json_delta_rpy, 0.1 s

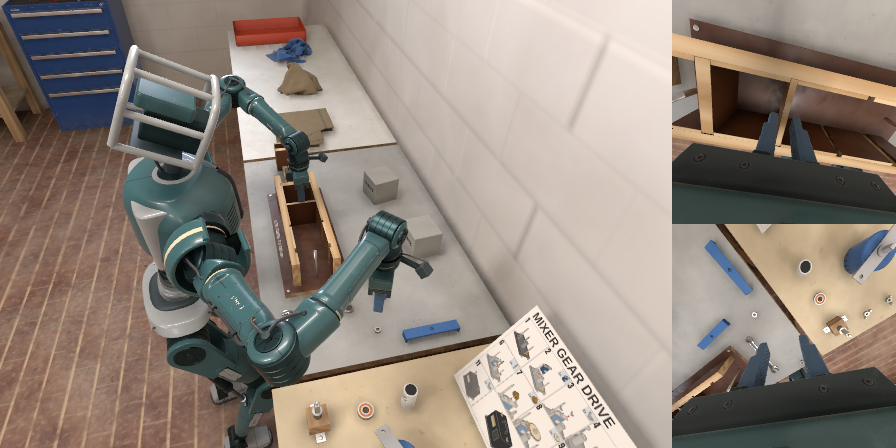R 379 -395 293, 0 -1 -100, -57 -82 0, 42. L 392 190 144, 0 0 -100, -19 -98 0, 18. Base. Camera 51 -904 1065, 29 68 -68, 92 -39 1

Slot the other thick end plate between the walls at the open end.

{"left": {"position": {"x": 2.5, "y": 12.0, "z": 7.2}, "grip": 0.33}}
